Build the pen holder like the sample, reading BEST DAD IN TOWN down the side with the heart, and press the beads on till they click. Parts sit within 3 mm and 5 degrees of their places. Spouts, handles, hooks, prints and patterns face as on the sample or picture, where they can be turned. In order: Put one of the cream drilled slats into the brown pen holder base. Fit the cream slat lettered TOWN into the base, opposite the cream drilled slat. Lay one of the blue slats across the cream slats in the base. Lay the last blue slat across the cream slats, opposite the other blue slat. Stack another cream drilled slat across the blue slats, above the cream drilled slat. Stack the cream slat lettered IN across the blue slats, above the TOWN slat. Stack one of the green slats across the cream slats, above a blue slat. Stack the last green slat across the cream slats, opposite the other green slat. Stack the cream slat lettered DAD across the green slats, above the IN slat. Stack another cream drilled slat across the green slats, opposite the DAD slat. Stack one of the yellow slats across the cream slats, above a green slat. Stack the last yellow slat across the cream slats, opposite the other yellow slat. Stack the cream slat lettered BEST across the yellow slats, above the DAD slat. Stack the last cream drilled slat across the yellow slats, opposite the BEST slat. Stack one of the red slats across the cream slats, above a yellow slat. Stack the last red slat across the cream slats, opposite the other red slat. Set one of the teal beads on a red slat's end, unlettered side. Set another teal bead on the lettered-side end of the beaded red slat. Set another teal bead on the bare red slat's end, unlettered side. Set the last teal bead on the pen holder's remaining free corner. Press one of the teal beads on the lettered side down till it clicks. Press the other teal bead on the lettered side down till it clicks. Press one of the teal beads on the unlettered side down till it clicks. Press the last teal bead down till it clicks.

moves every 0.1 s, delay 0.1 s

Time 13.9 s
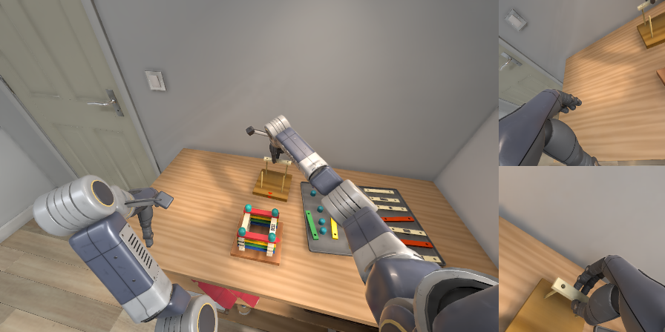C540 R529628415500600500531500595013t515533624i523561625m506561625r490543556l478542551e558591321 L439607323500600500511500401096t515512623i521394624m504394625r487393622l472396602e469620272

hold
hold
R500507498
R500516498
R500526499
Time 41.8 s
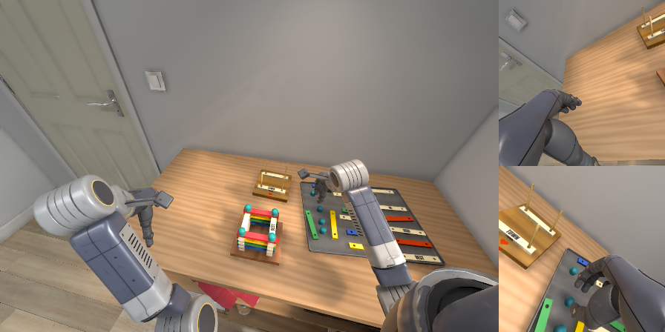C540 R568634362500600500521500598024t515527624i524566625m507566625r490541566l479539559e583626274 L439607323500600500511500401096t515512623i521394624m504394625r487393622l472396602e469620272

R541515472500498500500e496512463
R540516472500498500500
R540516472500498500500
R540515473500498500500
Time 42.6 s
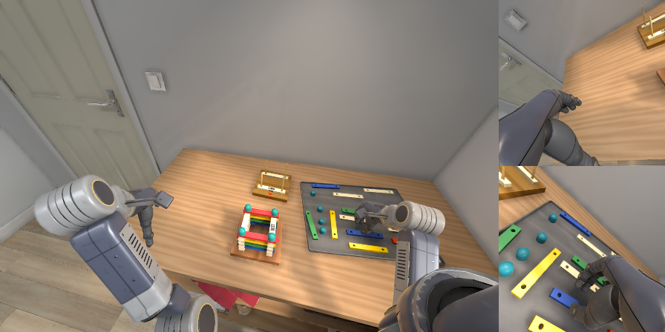C540 R598646341500600500516500599024t515527624i524566625m507566625r490541566l479539559e573635254 L439607323500600500511500401096t515512623i521394624m504394625r487393622l472396602e469620272

R502500497500500500500
R500499499
hold
hold
R499503500
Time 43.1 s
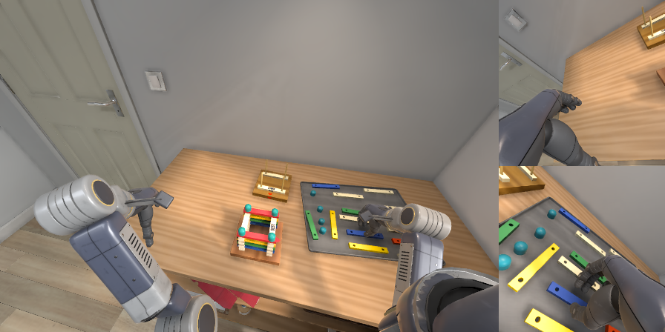C540 R599646341500600500516500599024t515527624i524566625m507566625r490541566l479539559e572635254 L439607323500600500511500401096t515512623i521394624m504394625r487393622l472396602e469620272

R500508500e492503501
R500512499e488504501
R499512499e488504500
R499510499
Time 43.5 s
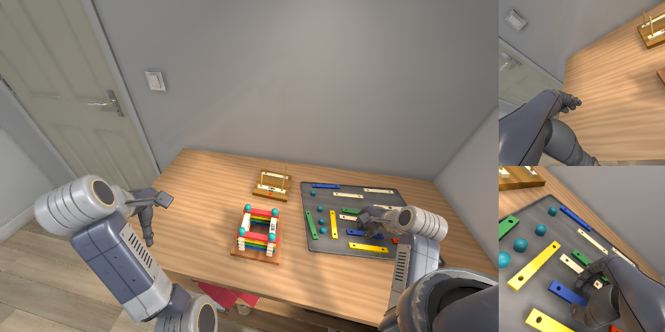C540 R599650341500600500516500599024t515527624i524566625m507566625r490541566l479539559e568636254 L439607323500600500511500401096t515512623i521394624m504394625r487393622l472396602e469620272

R500508499
R500504499
hold
Rt500503500i500497500m499496500
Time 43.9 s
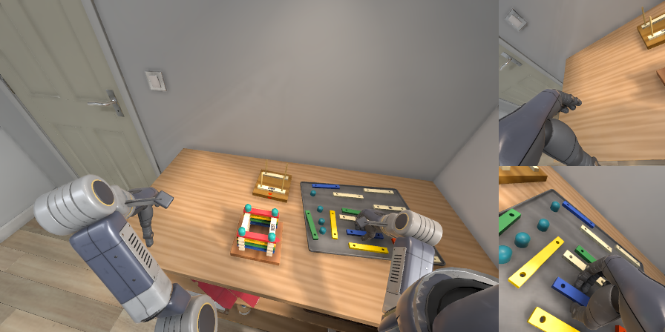C540 R599653341500600500516500599024t515527624i524566625m507566625r490541566l479539559e567637254 L439607323500600500511500401096t515512623i521394624m504394625r487393622l472396602e469620272

hold
Rt500504500i500496500m500495500
Rt500504500i500496500m500496500
Ri500496500m500496500
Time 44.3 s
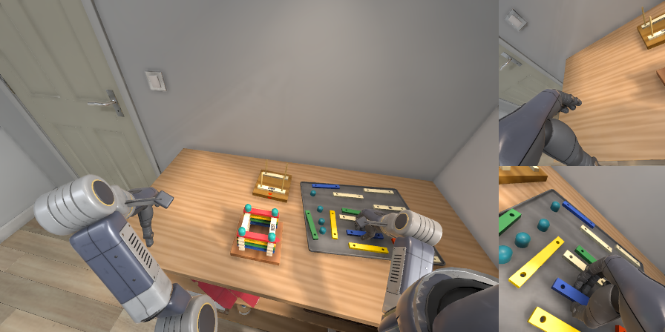C540 R599653341500600500516500599018t515529624i524562625m506561625r490541566l479539559e567637254 L439607323500600500511500401096t515512623i521394624m504394625r487393622l472396602e469620272

Rt500499500i500498500m500499500
Rt501507498i499498499m500497498r500500499l500500499
Rt501515495i499495498m500494497r500500497l500500497
Rt502521493i498493497m499492496
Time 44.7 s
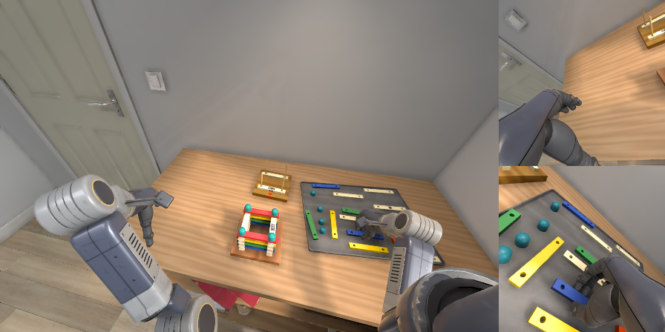C540 R599653341500600500516500599014t515531624i524560625m506560625r490541564l479539558e567637254 L439607323500600500511500401096t515512623i521394624m504394625r487393622l472396602e469620272

Rt502519494r500500497l501501497
Ri499492497m499491496r500500497
Rl501501498
Rt501517494r500501497l500500498
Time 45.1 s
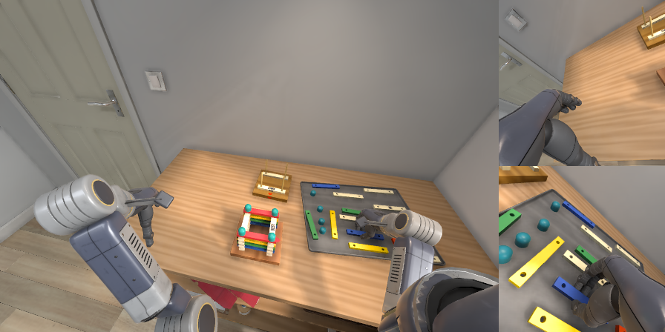C540 R599653341500600500516500599013t515532624i524560625m505560625r490541561l479540555e567637254 L439607323500600500511500401096t515512623i521394624m504394625r487393622l472396602e469620272

R500498499
R500491499r500501497l500500498
R498482500500499500500
R492471505500495500500
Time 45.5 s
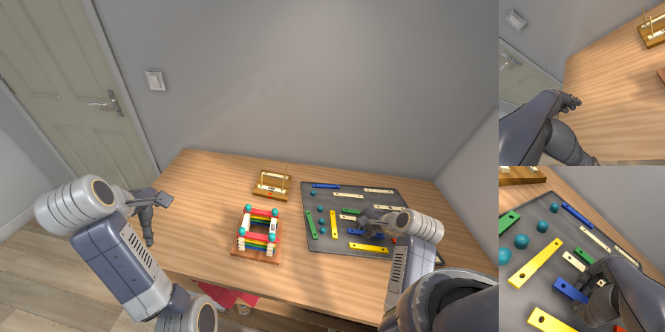C540 R599650341500600500515500599013t515532624i524560625m505560625r490542558l478540553e569636255 L439607323500600500511500401096t515512623i521394624m504394625r487393622l472396602e469620272

R485463511500490500500r500501498l500501498
R478469517500486500500
R473480522500483500500
R471486524500481500500
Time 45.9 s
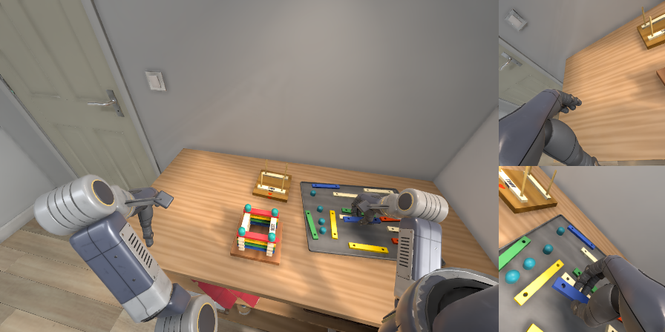C540 R590637349500600499496501600013t515532624i524560625m505560625r490542556l478541551e580631262 L439607323500600500511500401096t515512623i521394624m504394625r487393622l472396602e469620272

R471486524501481500500e519485522
R471486524501482500500e517483523
R471486524501482500500e514483526
R471486524500481500500
